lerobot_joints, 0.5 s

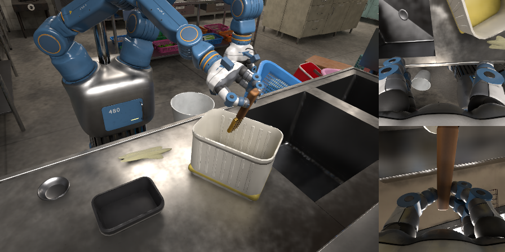R joints -56 70 -50 68 -31 -1 -14, 711 163 325, 90 23 -37, -14 96 24, 15, tips 0 -17 115, 15 21 117, -15 22 117. L joints 5 27 -4 85 -20 66 89, 507 307 263, 0 0 -100, 0 -100 0, 115, tips 0 72 116, 15 -71 117, -15 -71 117. Torso joints 187. Camera 1078 -242 623, -67 44 -60, 52 85 4
{"right_j1.pos": -56.3, "right_j2.pos": 69.8, "right_j3.pos": -50.3, "right_j4.pos": 68.2, "right_j5.pos": -30.6, "right_j6.pos": -1.3, "right_j7.pos": -13.8, "right_grip.pos": 13, "right_thumb_x.pos": 0.0, "right_thumb_y.pos": -16.7, "right_thumb_z.pos": 114.9, "right_index_x.pos": 15.3, "right_index_y.pos": 21.1, "right_index_z.pos": 116.7, "right_middle_x.pos": -15.3, "right_middle_y.pos": 21.6, "right_middle_z.pos": 116.6, "left_j1.pos": 5.5, "left_j2.pos": 27.2, "left_j3.pos": -3.9, "left_j4.pos": 85.2, "left_j5.pos": -19.8, "left_j6.pos": 65.8, "left_j7.pos": 89.0, "left_grip.pos": 100, "left_thumb_x.pos": 0.0, "left_thumb_y.pos": 72.0, "left_thumb_z.pos": 115.6, "left_index_x.pos": 15.2, "left_index_y.pos": -70.7, "left_index_z.pos": 117.3, "left_middle_x.pos": -15.2, "left_middle_y.pos": -70.7, "left_middle_z.pos": 117.3, "t1.pos": 187.1}

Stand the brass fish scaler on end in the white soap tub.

{"right_j1.pos": -53.4, "right_j2.pos": 87.6, "right_j3.pos": -63.4, "right_j4.pos": 59.0, "right_j5.pos": -22.1, "right_j6.pos": -20.1, "right_j7.pos": -16.7, "right_grip.pos": 1, "right_thumb_x.pos": 0.0, "right_thumb_y.pos": 1.8, "right_thumb_z.pos": 101.5, "right_index_x.pos": 15.2, "right_index_y.pos": 3.3, "right_index_z.pos": 106.0, "right_middle_x.pos": -15.3, "right_middle_y.pos": 4.5, "right_middle_z.pos": 107.1, "left_j1.pos": 5.5, "left_j2.pos": 27.2, "left_j3.pos": -3.9, "left_j4.pos": 85.3, "left_j5.pos": -19.8, "left_j6.pos": 65.8, "left_j7.pos": 89.0, "left_grip.pos": 100, "left_thumb_x.pos": 0.0, "left_thumb_y.pos": 72.0, "left_thumb_z.pos": 115.6, "left_index_x.pos": 15.2, "left_index_y.pos": -70.7, "left_index_z.pos": 117.3, "left_middle_x.pos": -15.2, "left_middle_y.pos": -70.7, "left_middle_z.pos": 117.3, "t1.pos": 187.1}
